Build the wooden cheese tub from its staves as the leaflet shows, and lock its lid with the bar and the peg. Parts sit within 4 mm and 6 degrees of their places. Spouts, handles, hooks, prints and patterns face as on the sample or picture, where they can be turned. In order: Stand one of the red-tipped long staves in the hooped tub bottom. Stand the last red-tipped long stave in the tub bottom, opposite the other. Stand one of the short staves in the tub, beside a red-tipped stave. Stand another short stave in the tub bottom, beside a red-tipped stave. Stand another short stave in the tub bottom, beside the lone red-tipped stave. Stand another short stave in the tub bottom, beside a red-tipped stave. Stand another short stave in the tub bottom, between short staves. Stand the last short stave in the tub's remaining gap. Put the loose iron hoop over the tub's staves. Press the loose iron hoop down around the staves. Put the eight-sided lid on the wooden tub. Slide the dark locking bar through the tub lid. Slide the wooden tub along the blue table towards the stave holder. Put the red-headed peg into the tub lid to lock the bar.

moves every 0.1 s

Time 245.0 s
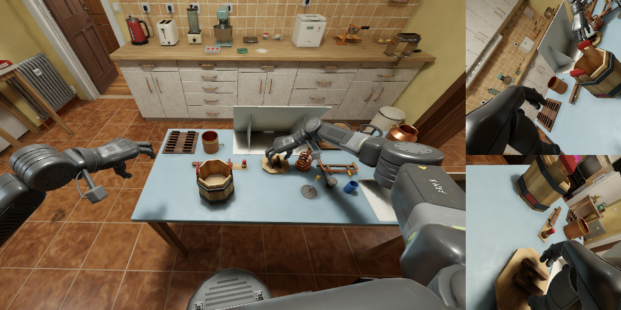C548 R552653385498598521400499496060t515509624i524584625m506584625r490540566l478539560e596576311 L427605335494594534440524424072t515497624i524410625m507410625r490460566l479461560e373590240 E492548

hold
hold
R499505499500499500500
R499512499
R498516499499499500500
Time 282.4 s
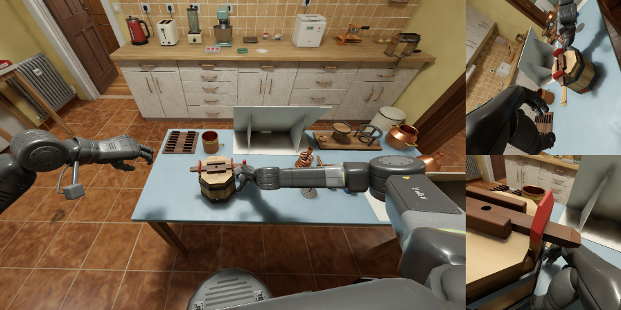C548 R504658354457590495495503600060t514511625i524587625m506584625r490540563l479540556e595584308 L426605335494594534415513449035t515478624i524428625m506428625r490460566l479461560e369580245 E492548

R508494500t501503500i500496500m500497500l500500498e507495498
Rt499495500i500501500m500503500r500500502l500500503e503498499
Rt499490500i500506500m500508500r500499503l500500503
hold
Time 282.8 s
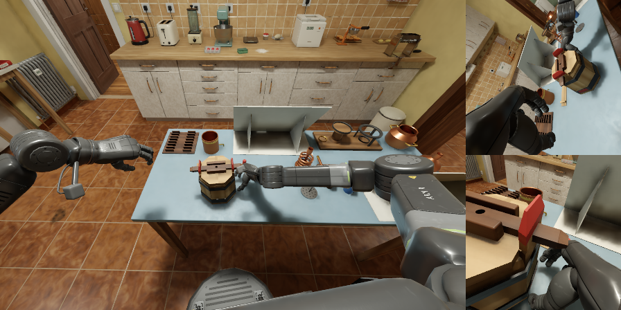C548 R506657354457590495494503600062t515509625i524587626m506586625r490540563l479540557e597582308 L426605336494594534415513449035t515478624i524428625m506428625r490460566l479461560e369580245 E492548

Rr500500502l500500502
hold
hold
R502499500r500501501l500499501
hold
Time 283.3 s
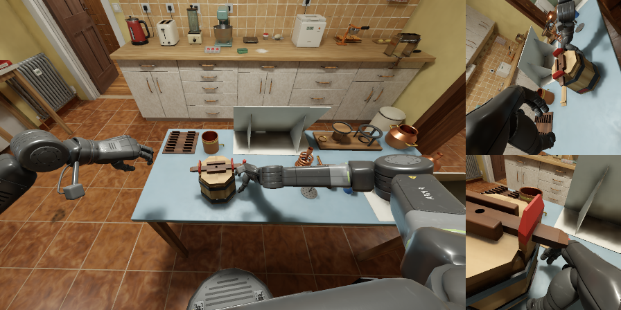C548 R506657354457590495494503600072t515503624i524590625m506590625r490540565l479539559e597582308 L426605336494594534415513449035t515478624i524428625m506428625r490460566l479461560e369580245 E492548

hold
hold
R506490501501498499500t500502500m500499500
R512480503502495498500t500507500i500497500m500497500r500500499l501500499
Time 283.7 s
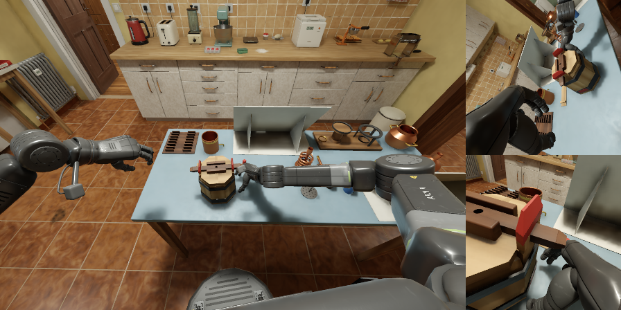C548 R507656354458590495493503600072t515503624i524590625m506590625r490540566l478539560e598581308 L426605335494594534415513449035t515478624i524428625m506428625r490460566l479461560e369580245 E492548

R517472508504491496500t500502500i500498500m500498500r500500501l501500500
R518471512505487494500t500506500i500493500m500493500
R513478515505484493500t500504500i500490500m500490500e504466508
R507488517505483492500t500507500i500489500m500493500
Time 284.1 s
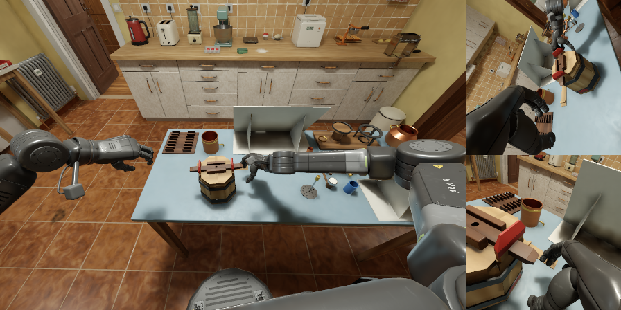C548 R513646359465594494477498597059t515509624i524583625m506583625r491540566l479539560e602570309 L426605336494594534415513449035t515478624i524428625m506428625r490460566l479461560e369580245 E492548

R501495519506483492500t500504500i500495500m500495500
R499498519506484492500t500506500i500495500m500495500
R499500519506484492500t500504500i500496500
R499500519506483492500t500506500i500495500m500495500
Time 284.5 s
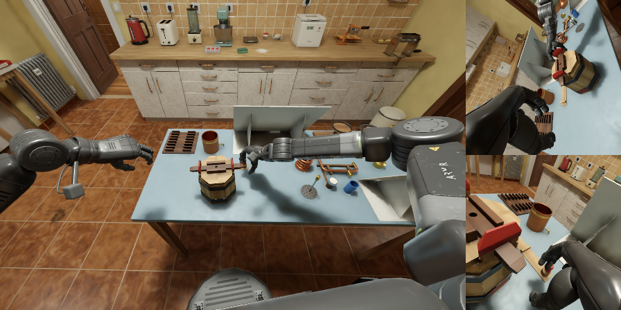C548 R514645367478597495454494589046t515516624i524576625m506576625r490540566l479539560e596561314 L426605335494594534415513449035t515478624i524428625m506428625r490460566l479461560e369580245 E492548

R500500518506483492500i500495500m500496500
R499500517505484493500t500504500i500495500m500496500e469475516
R499501514504487494500t500504500m500496500
R499500514504490495500t500504500m500496500e469480511 Le500500500
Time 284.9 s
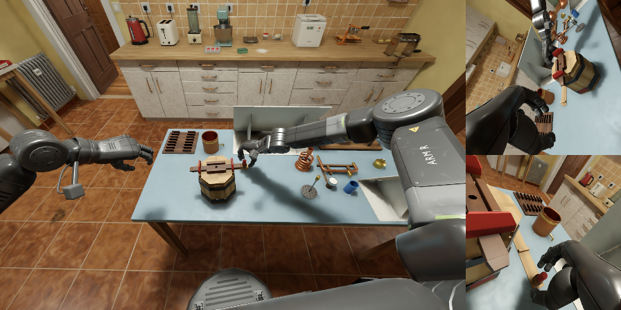C548 R514646374488599498435494576036t515520624i524570625m506572625r490540566l479539560e584550321 L426605335494594534415513449035t515478624i524428625m506428625r490460566l479461560e369580245 E492548

R500501514505492495500t500501500i500499500m501500500e485498505
R500502513504492496500t500507498i500496499m500497499r500500498l500500499e502520500
R501507512502492496500t500502500i500499500m500499500r499500500
R501508513502493497500t500505499i500498499m500498499r500500499
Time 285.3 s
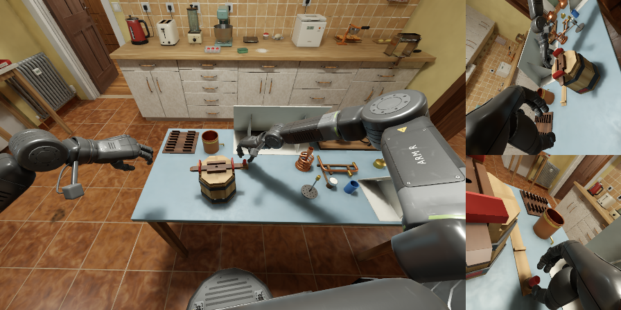C548 R514647380494600502427494568029t516525624i524567625m506569625r490540566l479539560e582555321 L427605335495594534415513449035t515478624i524428625m506428625r490460566l479461560e369580245 E492548

R501506508t500509498i499496499m500496499r500500497l500500498
R500501502501498500500t499499501i500502501m500501501r500500501l500500501
Ri500503501r500500501l500500501
hold
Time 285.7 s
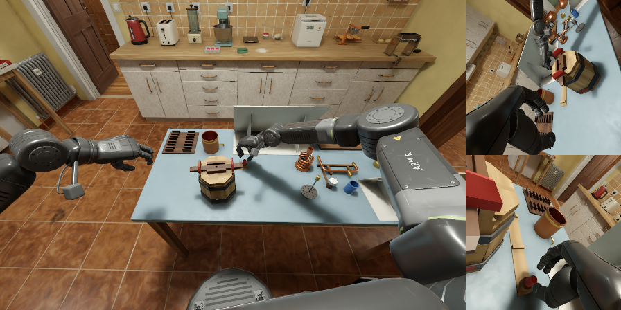C548 R513649383496600503424495564026t515527624i523568626m506568625r490540566l479539559e582560321 L427605335494594534415513449035t515478624i524428625m506428625r490460566l479461560e369580244 E492548

hold
R501503499
R500509499t501503500i500499500m500499500
R499514498t501507500i500495500m500495500
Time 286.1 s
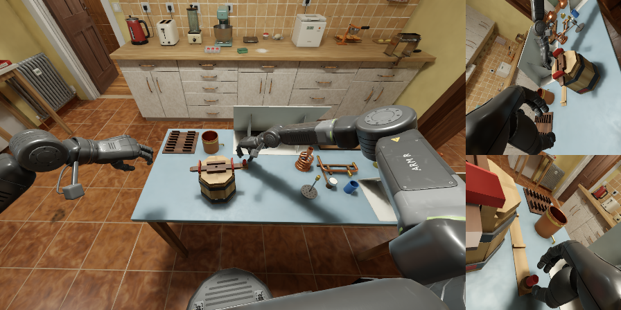C548 R513651383496600503424495564029t515525625i523569625m506569625r490540566l479539560e581561321 L426605335494594534415513449035t515478624i524428625m506428625r490460566l479461560e369580245 E492548

R499514498
R500510498t500506500i500495500m500495500
R501504499t500506500i500494500m500494500
Rt500505500
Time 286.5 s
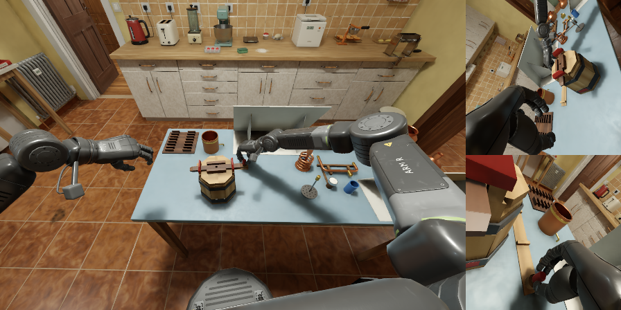C548 R513655382496600503424495564015t515533625i523563626m506563626r490540566l479539560e580565321 L427605335494594534415513449035t515478624i524428625m506428625r490460566l479461560e369580244 E492548

Rt500506500i500494500m500494500
Rt500505498i500498499m500498499
Rt501511496i499496498m500496498r500500498l500501498
Rt501517493i499494497m500494496r500500497l501500497
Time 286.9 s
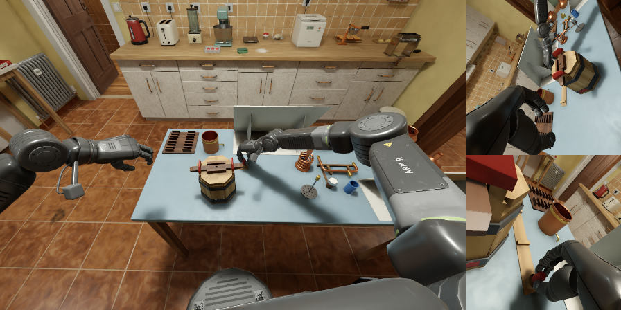C548 R513655382496600503424494564012t515534625i524561626m506561626r490540566l479539559e580565321 L426605335494594534415513449035t515478624i524428625m506428625r490460566l479461560e369580245 E492548

R501497499t501517494i499492497m499493496
R500488499m499492496r500500497l501501497
R500478499r500500497l501500497
R499469498t502515495
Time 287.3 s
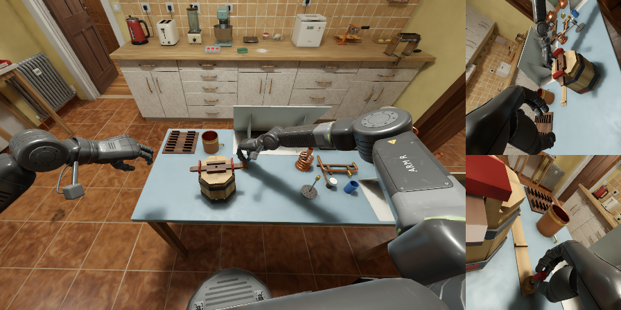C548 R513651382496600504424494564010t515536624i524560625m506561625r490540562l479540555e581561321 L427605335494594534415513449035t515478624i524428625m506428625r490460566l479461560e369580244 E492548

R496462494r500500497l500500498
R490456487e509472498
R484454481r500501497l500500498e509475497
R479456476e505474497
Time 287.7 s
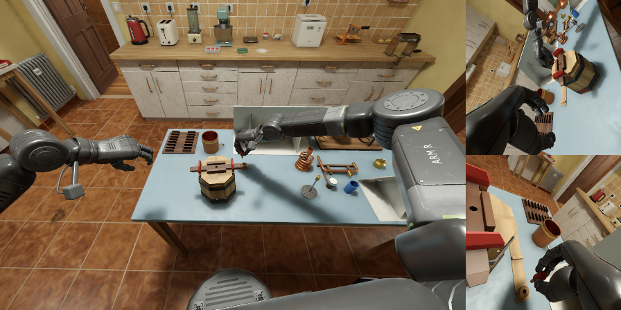C548 R509635378496600504424494564009t515536624i524560625m506561625r491540559l479540553e585550320 L427605335495594534415513449035t515478624i524428625m506428625r490460566l479461560e369580244 E492548

R476459473l500501498e500473498
R474461470i498492498r499501499e498475498
R473461469e497477498
R472463468e493478499
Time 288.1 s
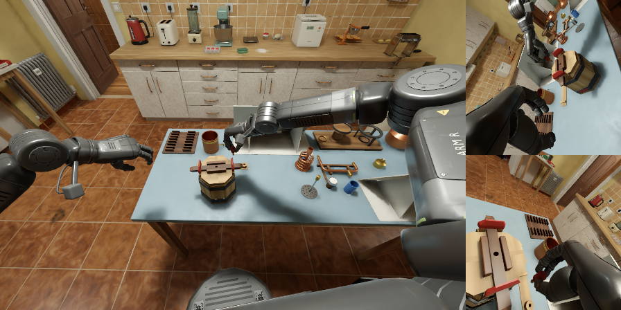C548 R498618366496600504424494564009t515536624i524560625m506561625r490541557l479541552e585539319 L427605335495594534415513449035t515478624i524428625m506428625r490460566l479461560e369580245 E492548

R472467468r500501499l500501499e490480500
R471475467e486485502
R473487470e484493504
R482503479e487503505
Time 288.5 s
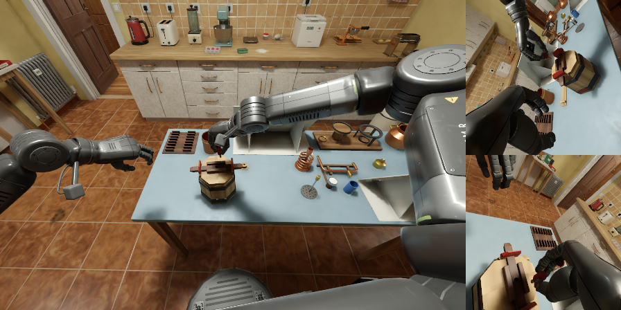C548 R487608354496600504424494564009t515536624i524559625m506561625r490542556l478542551e580534320 L427605335494594534415513449035t515478624i524428625m506428625r490460566l479461560e369580245 E492548

R491513488e491510505
R499511495
hold
hold
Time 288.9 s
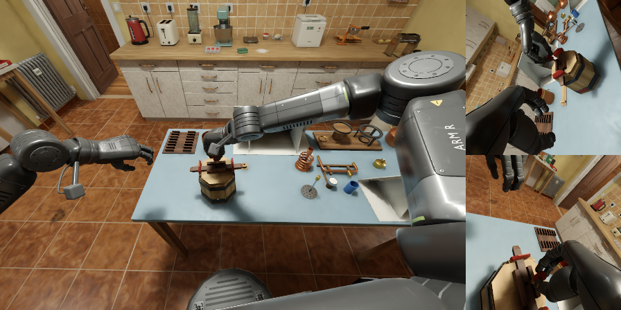C548 R484612351496600503424494564009t515536624i524559625m506561625r490542556l478542551e578536321 L427605335494594534415513449035t515478624i524428625m506428625r490460566l479461560e369580245 E492548

R501499499
hold
R501502499501500502500
R502506499502500504500
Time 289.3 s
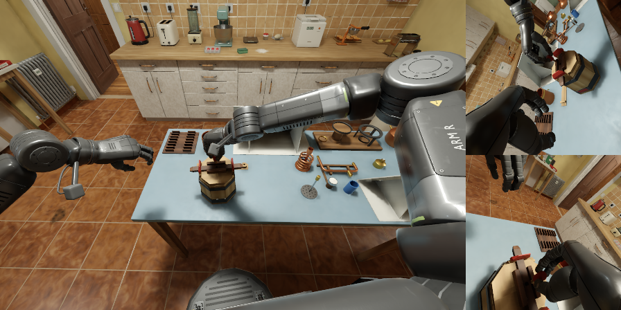C548 R484613351495600504424494564009t515536624i524559625m506561625r490542556l478542551e578537321 L427605335495594534415513449035t515478624i524428625m506428625r490460566l479461560e369580245 E492548

R504508498502500506500
R503509498502500505500
R502509498501500504500
R501509498
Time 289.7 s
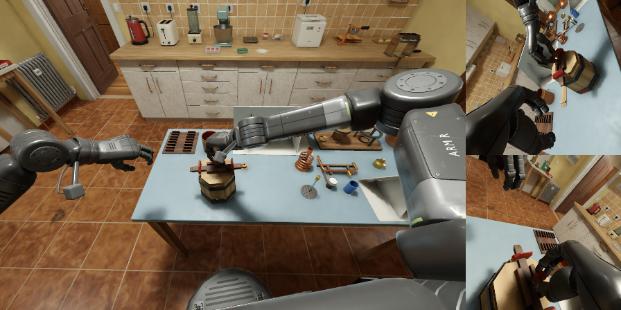C548 R484617351488599506424487564009t515536624i524559625m506561625r490542556l478542551e582543321 L427605335494594534415513449035t515478624i524428625m506428625r490460566l479461560e369580245 E492548

R501508499
R500506499
R501507499
R501508499
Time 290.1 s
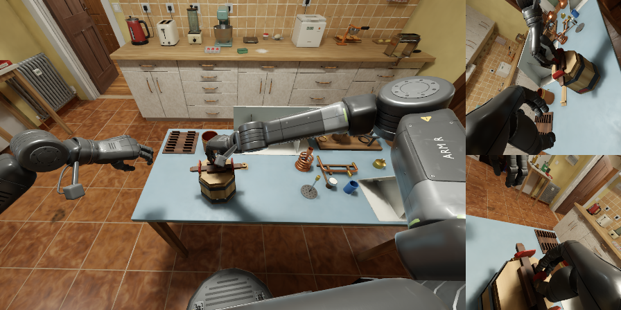C548 R484619351488599506424486564009t515536624i524559625m506561625r490542556l478542551e582546321 L426605336494594534415513449035t515478624i524428625m506428625r490460566l479461560e369580245 E492548

R501507499i498491497m501493498r500501500
L501499500
hold
hold
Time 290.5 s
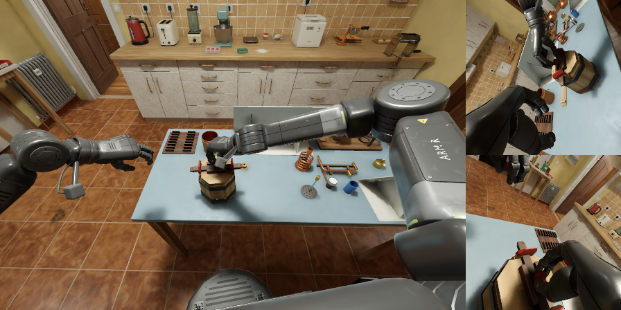C548 R484621351488599506424486564010t515536624i524559625m507561625r490543556l478542551e582547321 L426605336494594534415513449035t515478624i524428625m506428625r490460566l479461560e369580245 E492548

R501501499i498492497
Rt501507498i499496499m500497499
R501500499t500499500i500501500m499500500
R501499499m500501500
R501498499t500498500i500502500m500502500
R501494499t500498500i500502500m501502500e498492500
R501489499t500497500i500503500m500503500
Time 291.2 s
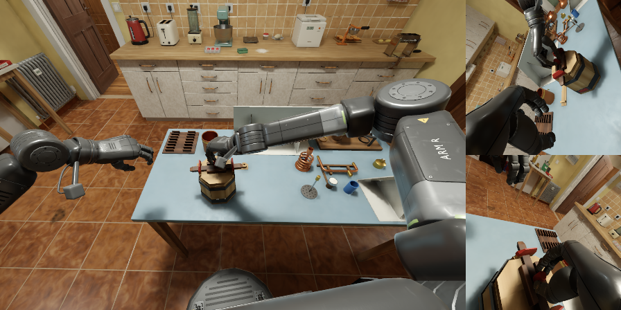C548 R484620350488599506424487564015t515533625i524562626m507563626r490543556l478542551e582546321 L426605336495594534415513449035t515478624i524428625m506428625r490460566l479461560e369580245 E492548

R500487501t500495500i500504500m500504500r500500503l500499501
R500489502t500496500m500502500r500500504l500498505
R500493502i499501500r500499503l500499504
Rm500499500r500498506l501499506
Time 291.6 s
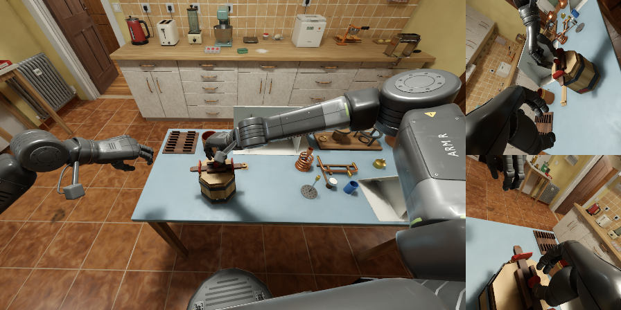C548 R484616351488599506424487564023t515529624i524565626m507566626r490543560l478540554e581543321 L426605336494594534415513449035t515478624i524428625m506428625r490460566l479461560e369580245 E492548

Rr500499504
Rt500504500i500496500m500497500r500498506l501499504
Rt500505500i500494500m500494500r500499503
Rt500505500i500494500
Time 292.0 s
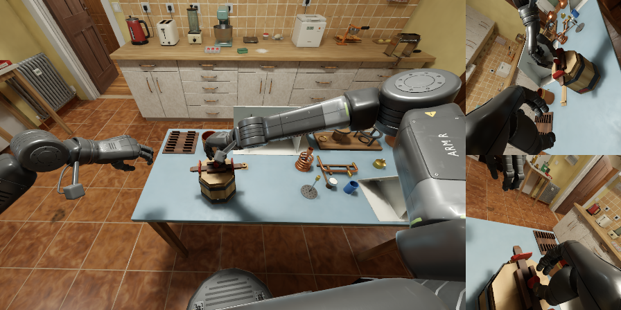C548 R484616351488599506424487564019t515530625i524563626m507564626r490541565l479539559e581543321 L426605336495594534415513449035t515478624i524428625m506428625r490460566l479461560e369580245 E492548

Rt500505500i500494500m500494500
Rt500505500i500494500m500494500
Rt500505500i500494500m500494500
Rt500505500i500494500m500494500
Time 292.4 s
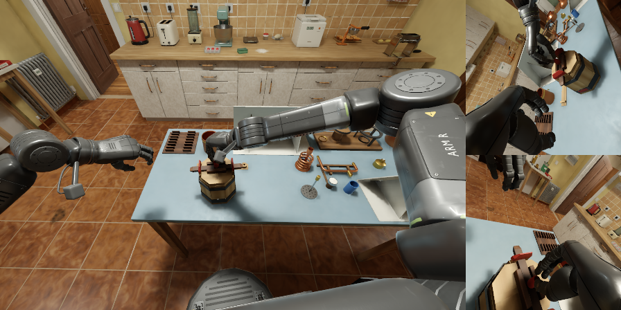C548 R484616351488599506424487564005t515536625i524556626m507557626r490540566l479539559e581543321 L426605336494594534415513449035t515478624i524428625m506428625r490460566l479461560e369580245 E492548

Rt500505500m500495500
Rt500505500i500497499
Rt500505498i499496498m499496498
R501499499t501508497i499494498m499495498r500500498l500501499
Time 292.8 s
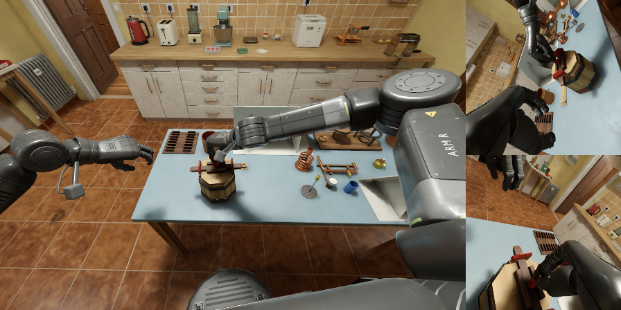C548 R484616351488599506424487564000t515541625i524551625m507551626r490540566l479539559e581543321 L426605336494594534415513449035t515478624i524428625m506428625r490460566l479461560e369580245 E492548

Ri499496499m499496498r500500497l500500498
R501499499t501508497i499496498m500496498l500500497
R501502499t501509497m500496498r500500497l500500497
R501506499t501510497i499496498m500495498r500500497
